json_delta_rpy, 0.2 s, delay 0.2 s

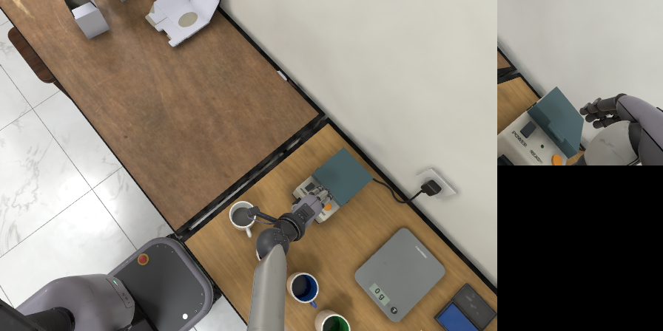R 611 -134 168, 35 1 -94, 94 2 35, 81, tips 12 -11 103, 18 89 104, 3 90 105, -10 90 102. Camera 394 -137 1018, 18 20 -96, 76 -65 1

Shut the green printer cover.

{"arm": {"position": {"x": 0.4, "y": 0.0, "z": -0.2}}}
